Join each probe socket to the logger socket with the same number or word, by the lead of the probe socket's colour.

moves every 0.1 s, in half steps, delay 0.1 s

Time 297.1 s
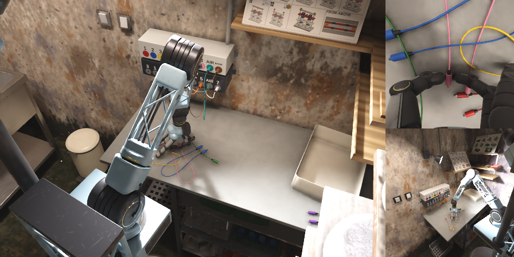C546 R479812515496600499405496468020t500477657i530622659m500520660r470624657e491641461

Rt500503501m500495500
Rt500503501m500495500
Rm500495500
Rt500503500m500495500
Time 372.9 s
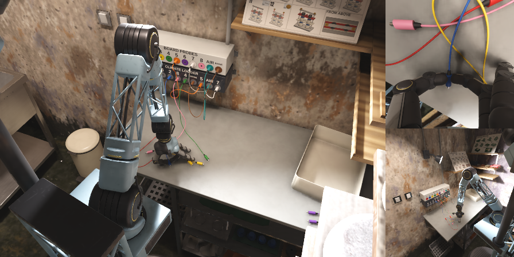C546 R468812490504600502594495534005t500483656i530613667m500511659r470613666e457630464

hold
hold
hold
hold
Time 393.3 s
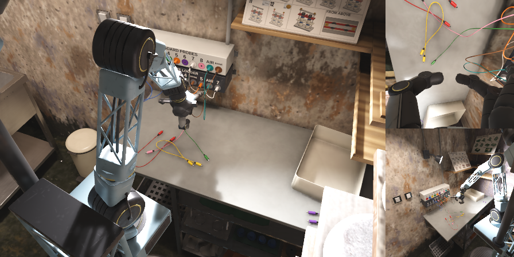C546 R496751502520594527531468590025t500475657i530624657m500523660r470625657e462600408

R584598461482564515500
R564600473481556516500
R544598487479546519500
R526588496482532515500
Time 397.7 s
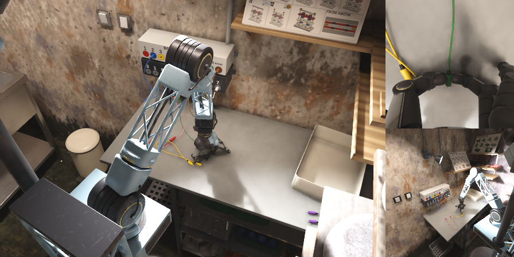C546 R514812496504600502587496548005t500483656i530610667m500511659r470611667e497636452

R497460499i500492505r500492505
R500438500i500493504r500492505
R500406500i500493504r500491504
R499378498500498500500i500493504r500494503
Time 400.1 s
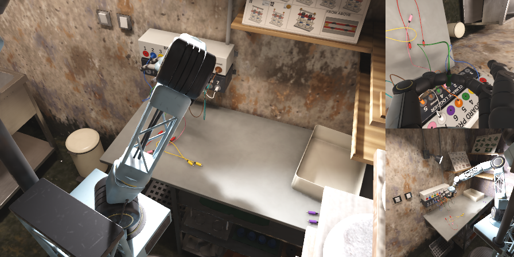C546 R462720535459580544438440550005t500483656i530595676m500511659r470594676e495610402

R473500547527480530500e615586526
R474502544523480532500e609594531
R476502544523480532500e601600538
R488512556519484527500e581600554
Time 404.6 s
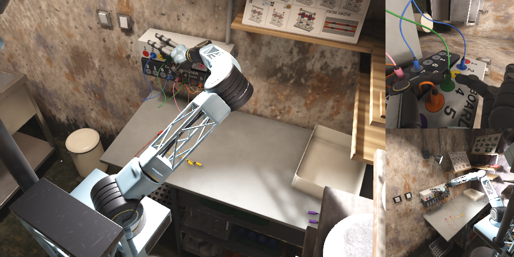C546 R465725582430549552454414519022t500476658i530625657m500522660r470624658e526653437

hold
hold
R497502497502504499500
R493504492506508498500t500501500
R491502488507512497500
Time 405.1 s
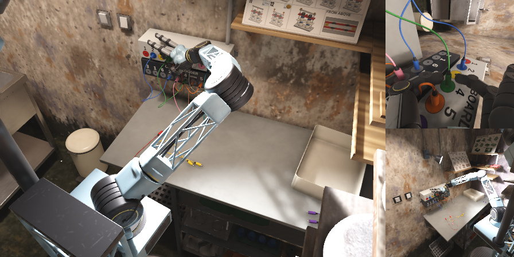C546 R465725582431549554454414520023t500475658i530625657m500521660r470625657e527653437

R493502488507514497500t500502500
R491504488506514498500
R494504490506510498500
R496500495504506499500
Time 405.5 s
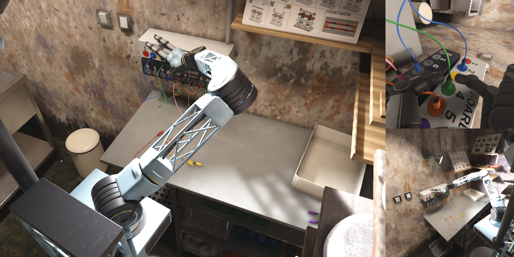C546 R463726579438547562454414520021t500477658i530625657m500521660r470625657e529651431

hold
hold
Rt500501500m500498500
Rt500505500m500495500
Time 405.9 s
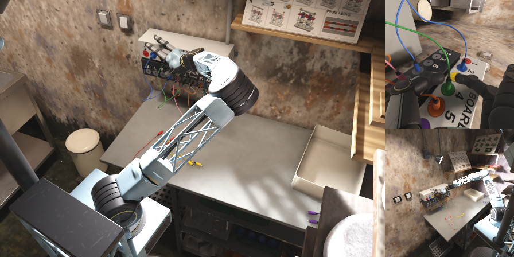C546 R463726579439547564454414520021t500477658i530625657m500521660r470625657e529651430

hold
Rm500495500
Rt500504500m500495500
Rm500495500
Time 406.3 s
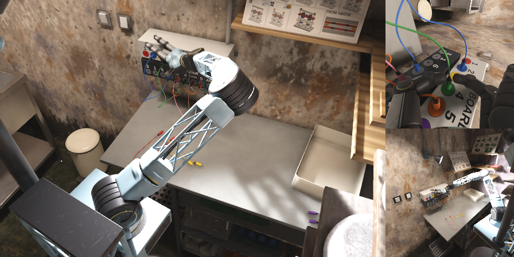C546 R463726579439547564454414520011t500481658i530625657m500516660r470625657e529651430

Rt500504500m500495500
Rt500499499m500495500
Rt500503498i500499500m500495497
Rt500509495i500496503m500486492r500496503
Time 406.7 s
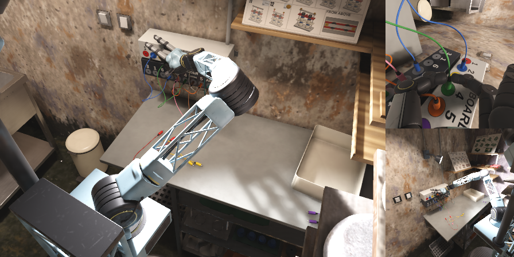C546 R463726579439547564454414520006t500482659i530625657m500512661r470625657e529651430

Rt500514492i500493506m500480487r500493506
Rt500515491i500492506m500479486r500493506
Rt500513493i500493505m500481488r500492506
R500500500t500510495i500493505m500486492r500492506
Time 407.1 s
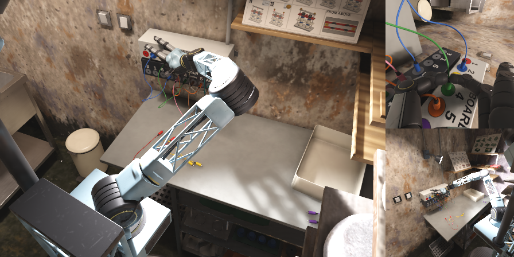C546 R463726579439547564454414520001t500485657i530613667m500509659r470619662e529651430

Rt500509496m500487493r500492506
Rr500492505
Rr500492505
Rr500492505
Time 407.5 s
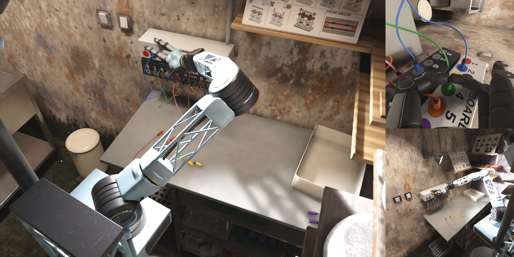C546 R463726579439547564454414520002t500485658i530606672m500509659r470609669e529651430

R506496500r500492505
R513494499
R513494501t500510494m500485491r500496502
R509496507t500512493m500482489
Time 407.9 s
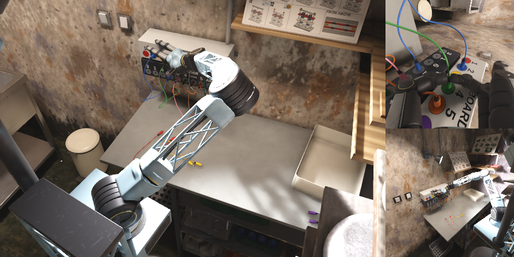C546 R464725579439547564454414520002t500485658i530606672m500509660r470600674e529651429

R506498510t500514492m500480487
R508500514t500516491m500477485r500499500
R508500516t500517490m500475482r500498501
R509500518t500518489m500472480
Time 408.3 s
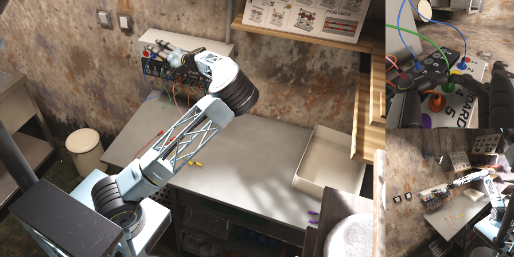C546 R465725579439547564454413520001t500485657i530606672m500509659r470598675e529651429

R510500520t500518489r500497501
R511500522r500498500
R512500521
R514498520r500499500
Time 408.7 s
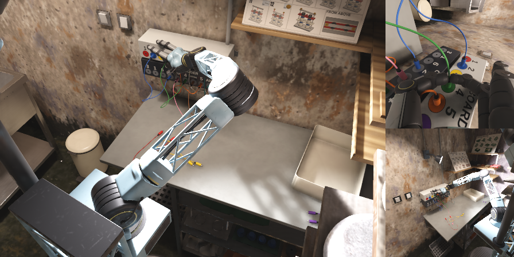C546 R465725580439547564454413520000t500485657i530606672m500509659r470595676e529651430

R515498522
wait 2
R506500510
R501500502500498500500i500503498m500473481
R500500500t500512493i500505496m500481487r500507497
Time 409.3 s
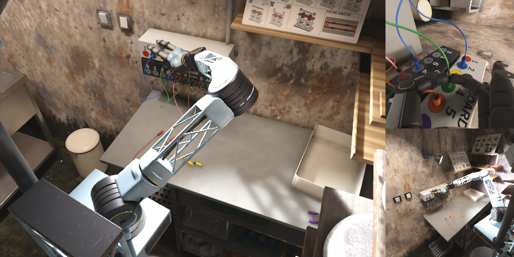C546 R465725580439547564454413520000t500486657i530606672m500509659r470595676e529651430

R501500502t500499499i500509493m500499497r500517491
Rt500490502i500516487m500512501r500525485
Rt500489502i500517487m500514501r500520487
Rt500489502m500515501r500514489
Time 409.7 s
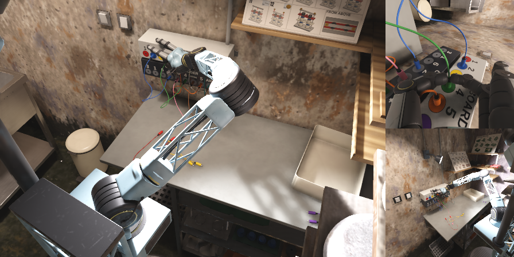C546 R465725580439547564454413520005t500483657i530609670m500512658r470610668e529651430

Rt500494500i500508493m500507501r500507494
Rt500498499i500505496m500501500
Ri500503497r500504496
Rt500501500r500502498
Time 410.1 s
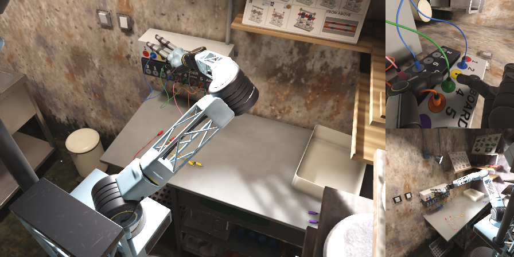C546 R465725580439547563454413519027t500474658i530622659m500524660r470623659e529651430

hold
Rr500503497
hold
R500498496
R505494481
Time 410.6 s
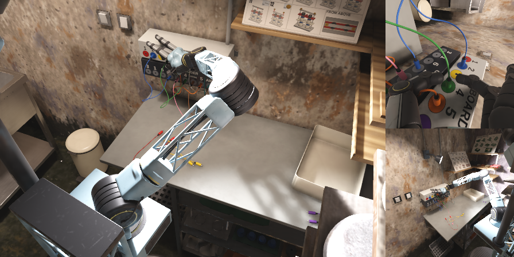C546 R465725580439547563454413519025t500475658i530625657m500523660r470622659e529651430

R508488460
R500480434e505468442
R484474410
R465464389
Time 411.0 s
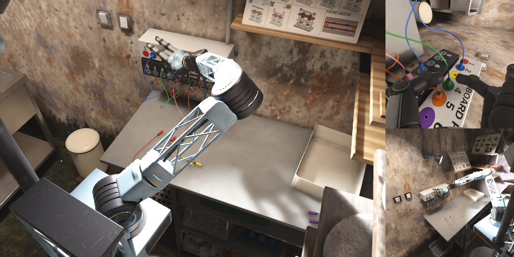C546 R465723570439547564454413519025t500475658i530625657m500523660r470622659e531648423

R458462377498502501500
R489480384493516494500
R532506400487534488500e452420392
R553520421482542488500e436420413
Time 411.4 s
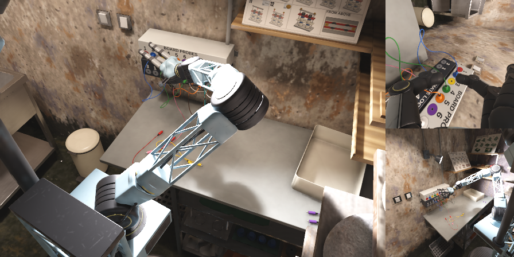C546 R461717546446551567453416526025t500475658i530625657m500523660r470622659e529636401

R554520440483540489500e424422442
R553520454484538491500e409420465
R550518457484538491500e397420478
R551520454482538492500e389424485
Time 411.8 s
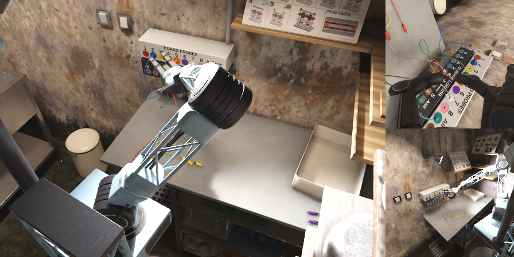C546 R473722533471562573459423548025t500475658i530625657m500523660r470622659e514620387

R552520452484538493500
R552520452484538493500
R549520455485536495500
R541518462488532496500
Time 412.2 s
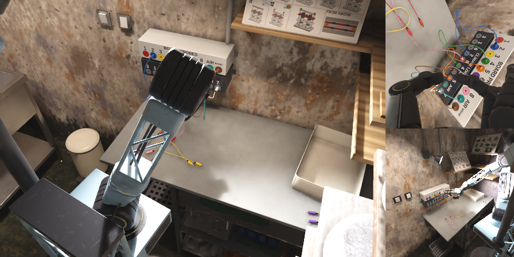C546 R485727523493570571471431566024t500475658i530625657m500523660r470622659e493606384

R537516468490528497500
R537514468490528497500
R535514469489526498500
R532512472491524499500
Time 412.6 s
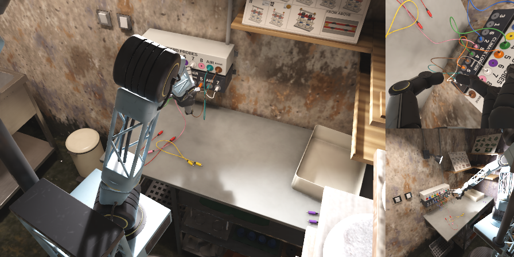C546 R493731516508575565485436575024t500475658i530625657m500523660r470622659e475600387

R522508481494518500500
R516506485496512500500
R509504490497506499500
R508504493497506499500
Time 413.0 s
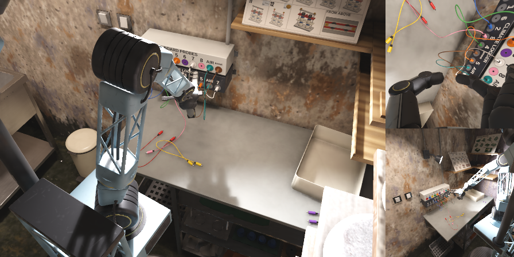C546 R498733512515578561494439579024t500475658i530625657m500523660r470622659e464597391

R509504490497508499500
R507504491497506499500
R507504491497506499500
R511504489498508501500
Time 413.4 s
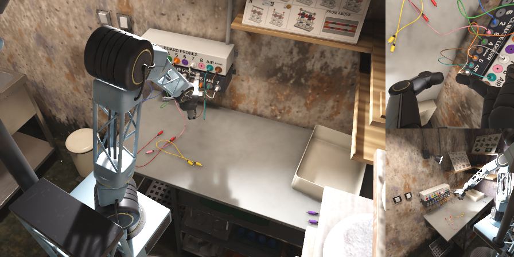C546 R499733510518579559497440580024t500475658i530625657m500523660r470622659e460596393

R508504493498508501500
R510504492498506501500
R510504492498506501500
R511504489497508499500
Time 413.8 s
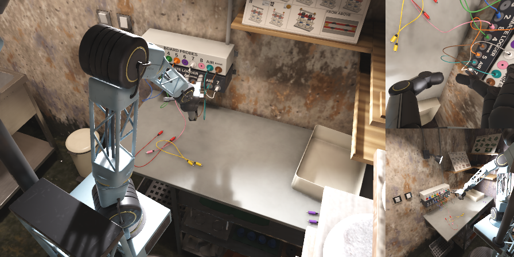C546 R501734509520579557502441581024t500475658i530625657m500523660r470622659e457596394

R507504491497506499500
R509504490497508499500
R513504489498508501500
R511504489498508501500
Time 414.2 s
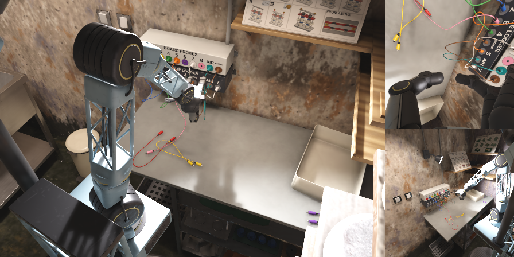C546 R503735507523580555506442582024t500475658i530625657m500523660r470622659e454596396

R509504490497508499500
R509504490497506499500
R512504491497508499500
R512504491498508501500
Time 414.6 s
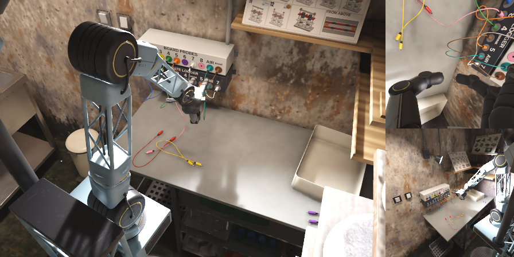C546 R505736505526581553510444582024t500475658i530625657m500523660r470622659e451596398

R512504491498508501500
R513506489498508501500
R513508489497508499500
R513508489497508499500
